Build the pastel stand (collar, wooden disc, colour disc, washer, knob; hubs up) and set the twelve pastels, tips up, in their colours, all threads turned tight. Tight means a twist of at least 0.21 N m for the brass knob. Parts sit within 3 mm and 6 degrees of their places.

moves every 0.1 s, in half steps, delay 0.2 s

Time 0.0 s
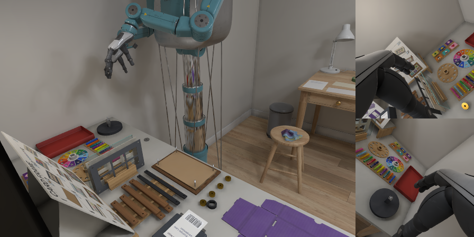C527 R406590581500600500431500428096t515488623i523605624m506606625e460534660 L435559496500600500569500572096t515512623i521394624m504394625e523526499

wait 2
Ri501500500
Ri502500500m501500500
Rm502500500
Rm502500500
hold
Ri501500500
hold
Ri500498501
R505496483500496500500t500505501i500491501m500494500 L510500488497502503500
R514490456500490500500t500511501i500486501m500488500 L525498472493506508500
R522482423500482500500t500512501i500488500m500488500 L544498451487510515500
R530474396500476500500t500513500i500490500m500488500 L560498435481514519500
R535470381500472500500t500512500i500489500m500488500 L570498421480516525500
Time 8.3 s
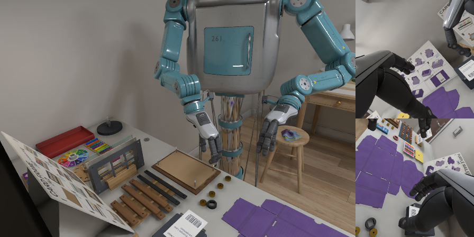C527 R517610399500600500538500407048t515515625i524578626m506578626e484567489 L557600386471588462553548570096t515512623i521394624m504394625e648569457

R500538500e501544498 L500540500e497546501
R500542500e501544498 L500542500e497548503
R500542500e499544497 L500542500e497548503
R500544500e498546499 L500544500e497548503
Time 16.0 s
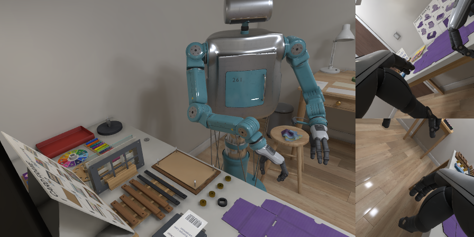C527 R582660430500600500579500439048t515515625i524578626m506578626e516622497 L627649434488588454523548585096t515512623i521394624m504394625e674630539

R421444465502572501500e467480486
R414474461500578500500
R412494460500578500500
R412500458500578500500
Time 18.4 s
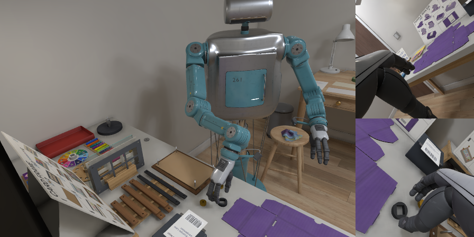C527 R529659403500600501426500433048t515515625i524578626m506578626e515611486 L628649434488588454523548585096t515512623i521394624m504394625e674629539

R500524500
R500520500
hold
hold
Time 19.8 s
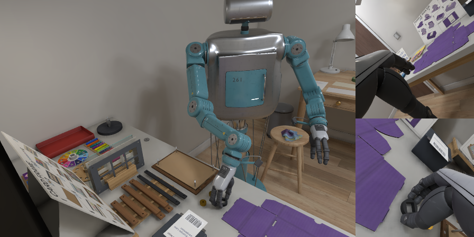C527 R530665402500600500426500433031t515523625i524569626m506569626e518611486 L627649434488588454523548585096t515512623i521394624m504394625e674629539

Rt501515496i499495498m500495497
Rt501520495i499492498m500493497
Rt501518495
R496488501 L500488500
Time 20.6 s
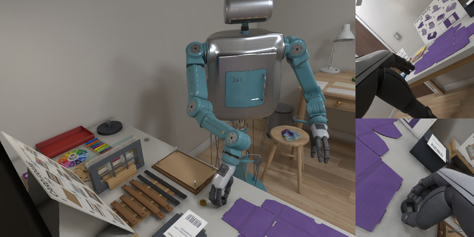C527 R529662403500600500426500433027t515525624i524567626m506568625e516612487 L627646434488588454523548585096t515512623i521394624m504394625e675629538

R395448562500494500500
R391448563500494500500 L500494500
R391450563502494501500
R390450564502494501500
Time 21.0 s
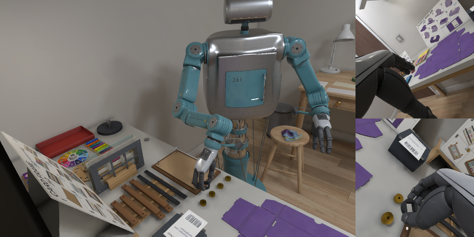C527 R512650413500600499428500430027t515525624i524567626m506568625e497616495 L627637434488588454523548585096t515512623i521394624m504394625e677628535

R390450564503494499500
R390450564502494501500
R391450563500494500500e412464569
R391450563500494500500
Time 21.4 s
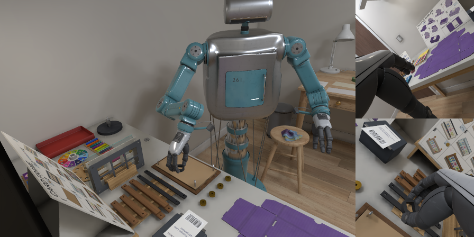C527 R489640426500600500432500427027t515525624i524567626m506568625e478615508 L627637434488588454523548585096t515512623i521394624m504394625e677628535

R391450563502494501500
R391452563502494501500
R393450563500494500500
R393450563500494500500
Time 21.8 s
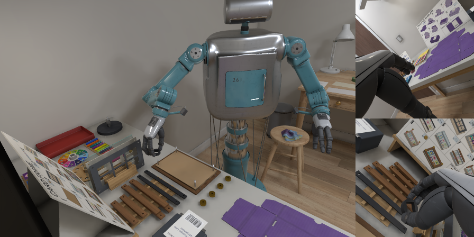C527 R467629440500600500435500424027t515525624i524567626m506568625e460607524 L627637434488588454523548585096t515512623i521394624m504394625e677628535

R391450563500494500500
R391450563502496501500
R391448563502496501500
R391448563500494500500
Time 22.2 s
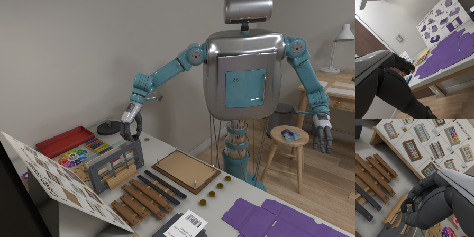C527 R444619453500600500439500421027t515525624i524567626m506568625e451598541 L627637434488588454523548585096t515512623i521394624m504394625e677628535

R390450564499494502500
R393452563501494503500
R396452560
R408456553502496501500
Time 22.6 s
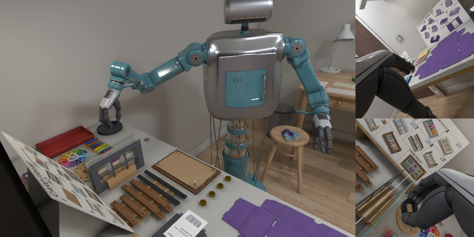C527 R422608467500600499443500418027t515525624i524567626m506568625e451596548 L627637434488588454523548585096t515512623i521394624m504394625e677628535

R424464543500496500500
R449476530499496502500
R477490514
hold
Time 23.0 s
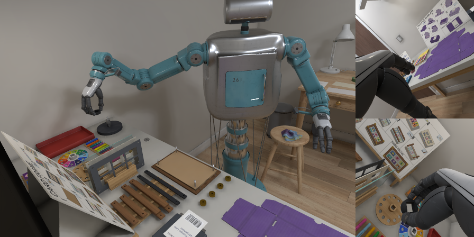C527 R403600479501600500445500416027t515525624i524567626m506568625e448591548 L627637434488588454523548585096t515512623i521394624m504394625e677628535

hold
hold
B503500495
B511499482
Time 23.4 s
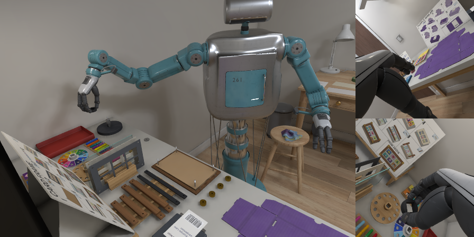C527 R400598480500600500446500416027t515525624i524567626m506568625e448590548 L627637434488588454523548585096t515512623i521394624m504394625e677628535

B523497464
B532495449
B537495441
B537495440
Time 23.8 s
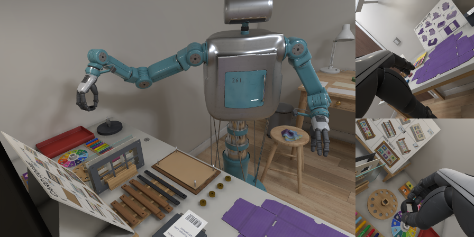C527 R395598486500600500442499419027t515525624i524567626m506568625e447590550 L620636427485588454527548583096t515512623i521394624m504394625e675628525

B533495446
Rt500516496i499491497 B525496459
B514498478
B507500489
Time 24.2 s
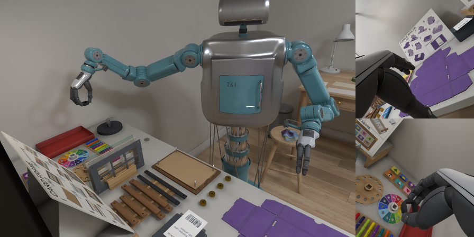C527 R382598503500600500428500430027t515525624i524567626m506568625e445590558 L594637406478588458542548577096t515512623i521394624m504394625e665628493

B510502483
B521504465
B532504449
B538504441
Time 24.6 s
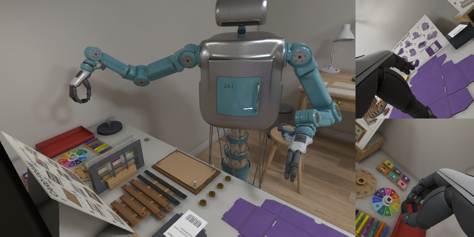C527 R379598510500600500424499435027t514525624i524567625m506568625e445590560 L584636400475588459546548575096t515512623i521394624m504394625e660628482

B538505441
B532504450
B522503465
B510501483
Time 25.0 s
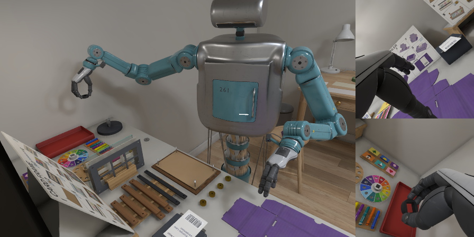C527 R375598527500600500415500448027t514525624i524567625m506568625e448590566 L559637385469588464558548566096t515512623i521394624m504394625e648628454

B506502488
B513506477
Rt502516496 B524510459
B532513445
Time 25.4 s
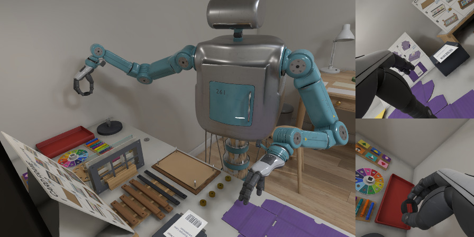C527 R374598535500600500411500455027t514525624i524567625m506568625e450590569 L547637380466588466563548561096t515512623i521394624m504394625e641628442

B536514439
B535514441
B529512451
B519508466
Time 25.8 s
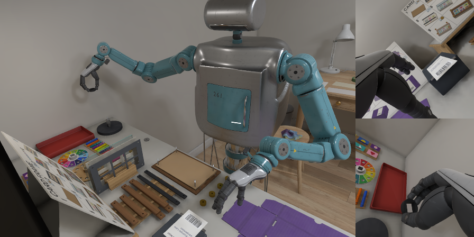C527 R377598551500600500405500468027t515525624i524567625m506568625e457590573 L525637371461588472571548551096t515512623i521394624m504394625e627628419

B508503484
hold
hold
hold
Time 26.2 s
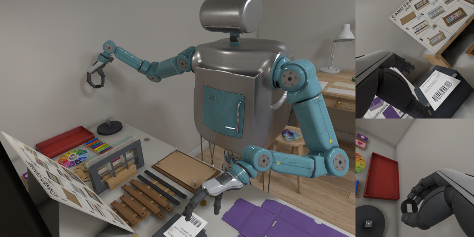C527 R381598561500600500402500479027t515525624i524567625m506568625e463590575 L508637367459588476577548543096t515512623i521394624m504394625e615628403

hold
hold
hold
R501528498500502500500
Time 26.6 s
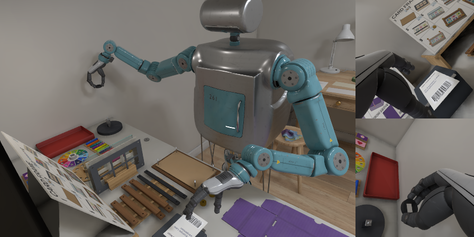C527 R381598561500600500402500479027t515525624i524567625m506568625e463590575 L509637367459588476576548543096t515512623i521394624m504394625e615628404

R502560494500504500500
R504592493500506500500
R504606493500508500500
R504610493500508500500
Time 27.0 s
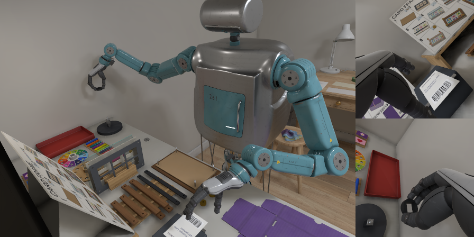C527 R381604561500600500402500480027t515525624i524567625m506568625e465593575 L509637367459588476576548543096t515512623i521394624m504394625e615628403

R504604493500508500500
R504590495500506500500
R504578495500504500500
R501562496
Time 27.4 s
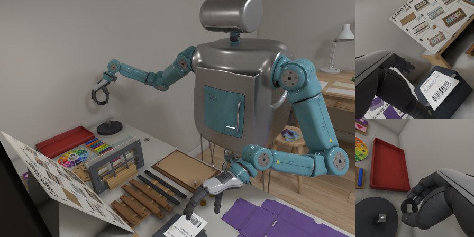C527 R382626560500600500401500486027t515525624i524567625m506568625e471605572 L509637367459588476576548543096t515512623i521394624m504394625e615628403

R501546498500502500500
R500524500
hold
hold
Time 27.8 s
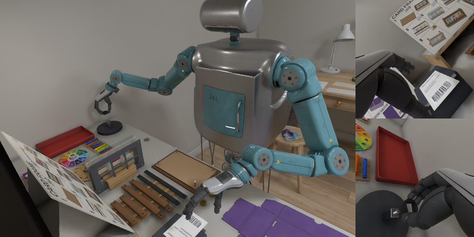C527 R382640559500600500401500488027t515525624i524567625m506568625e475610570 L509637367459588476576548543096t515512623i521394624m504394625e615628403

hold
R509500492500502500500
R515502486500506500500
R512508489
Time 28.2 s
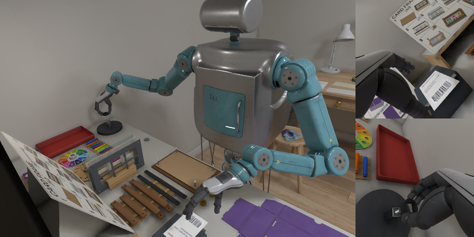C527 R383641559500600500401500488027t515525624i524567625m506568625e475611570 L509637367459588476576548543096t515512623i521394624m504394625e615628403

R504512495
R498516499
R500520500
R500520500
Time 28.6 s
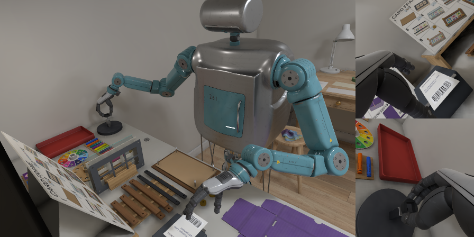C527 R384643557500600500400500491027t515525624i524567625m506568625e477613569 L509637367459588476576548543096t515512623i521394624m504394625e615628403

R500518500
R500516500
R500514500
R500512500
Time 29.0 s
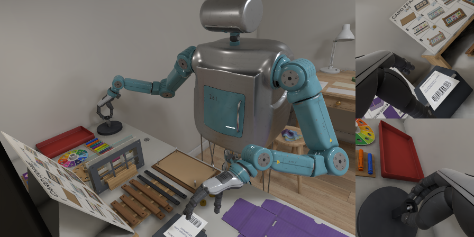C527 R384647557500600500400500491027t515525624i524567625m506568625e478614568 L509637367459588476576548543096t515512623i521394624m504394625e615628403

R500510500
hold
hold
hold
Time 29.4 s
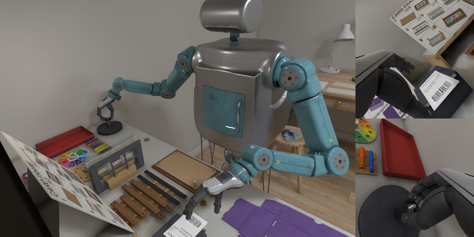C527 R384649557500600500400500491027t515525624i524567625m506568625e478614568 L509637367459588476576548543096t515512623i521394624m504394625e615628403

R500516500
R500530500
R500536500
R500532500t503516496
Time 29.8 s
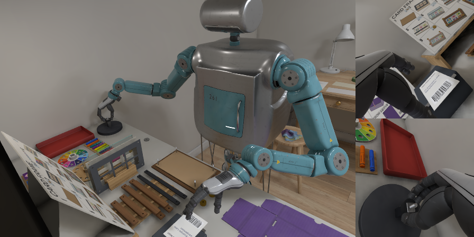C527 R384651557500600500400500491027t515525624i524567625m506568625e478615568 L509637367459588476576548543096t515512623i521394624m504394625e615628403

R500530500
R500524500
R500520500
R500514500
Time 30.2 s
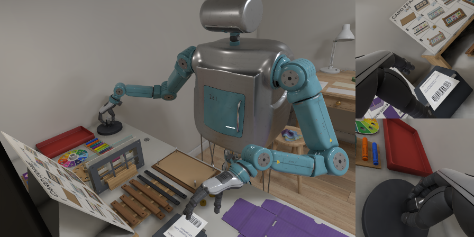C527 R384658557500600500400500491027t516525624i524567625m506567625e479617566 L509637367459588476576548543096t515512623i521394624m504394625e615628403

R500508500
hold
hold
Rt501512497i499494498m500494498
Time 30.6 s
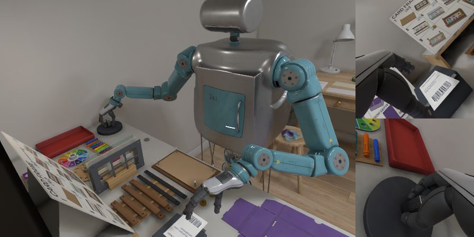C527 R384660557500600500400500491027t516525624i524567625m506567625e480617565 L509637367459588476576548543096t515512623i521394624m504394625e615628403

Rt500504499i500498499m500498499
Rt500499500i500501500m500501500
Rt500499500i500501500m500501500
Rt500498500i500502500m500502500
Rt500498500i500502500m500502500
Rt500494500i500506500m500506500
Rt500489500i500509500m500509500
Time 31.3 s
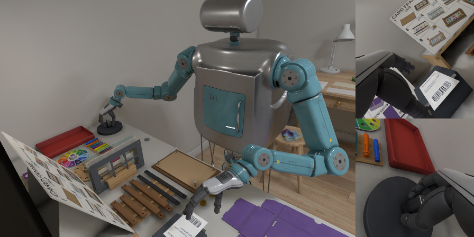C527 R384660557500600500400500491031t516523624i524569625m506570625e480617565 L509637367459588476576548543096t515512623i521394624m504394625e615628403

Rt500489500
Rt500491500
Rt500498500
Rt500502500m500502500
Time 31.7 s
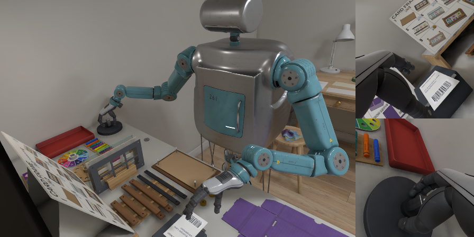C527 R384660557500600500400500491050t516513624i524578625m506578625e480617565 L509637367459588476576548543096t515512623i521394624m504394625e615628403

R500496500
R500474500t500503500
R499444497
R499416489500496500500
R499402475500492500500m500499500
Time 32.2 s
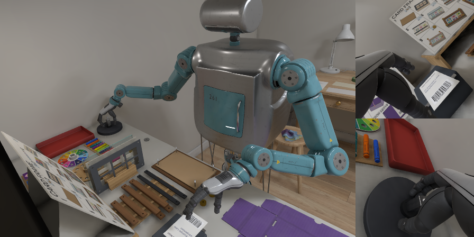C527 R384658557500600500400500491050t516513624i524579625m506580625e480617566 L509637367459588476576548543096t515512623i521394624m504394625e615628403

R498416439500482500500
R497438403500472500500
R497464380500466500500
R498482372500462500500
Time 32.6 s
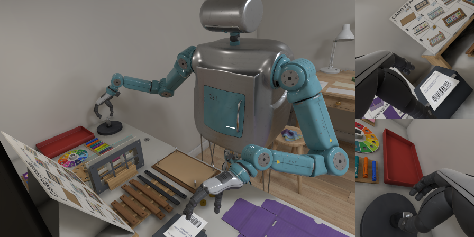C527 R384640551500600500401500484049t516514624i524579625m506579625e476612568 L509637367459588476576548543096t515512623i521394624m504394625e615628403

R498494370498462499500
R496498369498462499500
R496502369498460499500
R496502369500460500500
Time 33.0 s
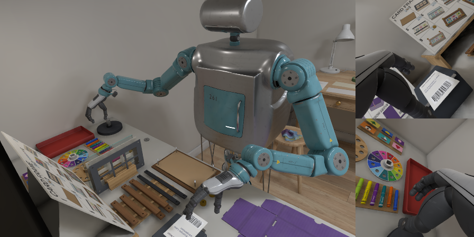C527 R383635525500600501409500459049t516515624i524579625m506579625e467609564 L509637367459588476576548543096t515512623i521394624m504394625e615628403

R496502369500460500500
R496502369497460501500
R496506371497460501500
R498512376498462499500
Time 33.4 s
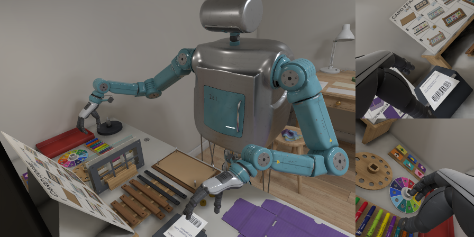C527 R383635498500600501424501435049t516515624i524579625m506579625e456607552 L509637367459588476576548543096t515512623i521394624m504394625e615628404

R498526393498468499500
R498540411497476501500
R499550435499484502500
R499554456499490502500
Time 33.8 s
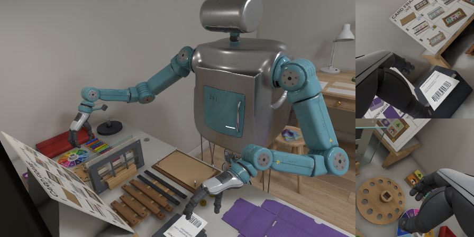C527 R382638472500600501444501417049t516515624i524579625m506579625e449606534 L509637367459588476576548543096t515512623i521394624m504394625e615628404

R499550475500494500500
R500540487
R499524496
R500510500
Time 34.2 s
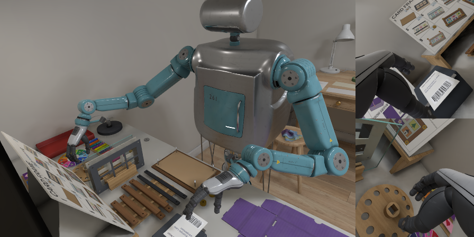C527 R381649462500600501451501413049t516515624i524579625m506579625e449607524 L509637367459588476576548543096t515512623i521394624m504394625e615628403

hold
hold
R507512498
R512528495498498499500
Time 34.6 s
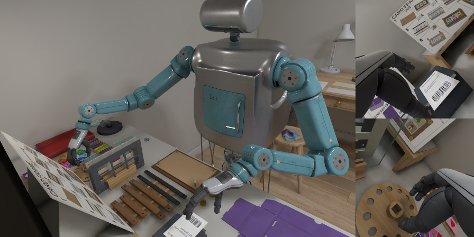C527 R381652461500600501452500413049t516515624i524579625m506579625e450608523 L509637367459588476576548543096t515512623i521394624m504394625e615628403

R513534493
R509534497500500500500
R504530499
R502526501
